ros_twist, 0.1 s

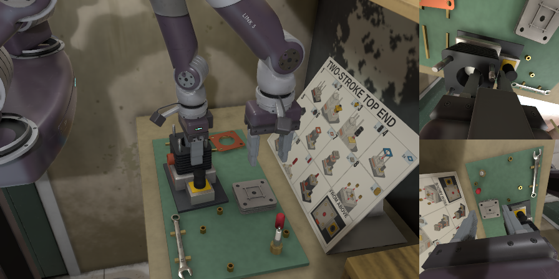R 529 -149 219, 0 1 -100, -100 0 0, 55. L 403 20 116, 0 0 -100, 11 -99 0, 39. Base. Camera 291 -697 677, 17 80 -58, 98 -21 0

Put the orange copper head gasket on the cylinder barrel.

right_twist: {linear: {x: 0.000, y: 0.000, z: 0.000}, angular: {x: 0.00, y: 0.00, z: 0.00}}
right_gripper: {position: 0.055}
left_twist: {linear: {x: -0.005, y: -0.007, z: 0.013}, angular: {x: 0.00, y: 0.00, z: 0.00}}
left_gripper: {position: 0.039}
cmd_vel: {linear: {x: 0.000, y: 0.000}, angular: {z: 0.00}}
